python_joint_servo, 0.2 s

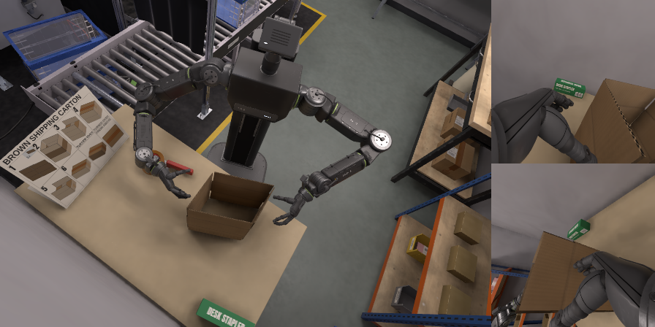R joints 22 58 -32 96 140 -48 32, 492 -182 986, -21 97 15, 85 26 -45, 81, tips 12 -10 103, 18 89 104, 4 90 105, -10 90 102, -23 87 86. L joints 82 76 -99 123 47 -17 107, 504 175 995, 14 -83 -54, -98 -19 4, 81, tips 13 11 103, 17 -86 105, 3 -90 105, -11 -90 102, -24 -88 86. Torso joints 713. Base. Camera 899 -39 1972, -50 5 -87, -21 96 18
right.servo_j([0.389, 1.007, -0.555, 1.682, 2.438, -0.836, 0.565])
right.gripper.move(0.081)
right.move_thumb(0.012, -0.010, 0.103)
right.move_index(0.018, 0.089, 0.104)
right.move_middle(0.004, 0.090, 0.105)
right.move_ring(-0.010, 0.090, 0.102)
right.move_little(-0.023, 0.087, 0.086)
left.servo_j([1.437, 1.324, -1.729, 2.144, 0.812, -0.302, 1.866])
left.gripper.move(0.081)
left.move_thumb(0.013, 0.011, 0.103)
left.move_index(0.017, -0.086, 0.105)
left.move_middle(0.003, -0.090, 0.105)
left.move_ring(-0.011, -0.090, 0.102)
left.move_little(-0.024, -0.088, 0.086)
torso.move(0.713)
base.move(0.000, 0.000, 0.000)

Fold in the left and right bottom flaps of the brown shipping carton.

right.servo_j([0.399, 1.003, -0.530, 1.671, 2.406, -0.873, 0.472])
right.move_thumb(0.013, -0.009, 0.104)
right.move_little(-0.024, 0.088, 0.086)
left.servo_j([1.619, 1.275, -1.780, 2.186, 1.003, -0.609, 1.535])
left.gripper.move(0.080)
left.move_thumb(0.013, 0.011, 0.104)
left.move_index(0.018, -0.089, 0.104)
left.move_ring(-0.011, -0.091, 0.102)
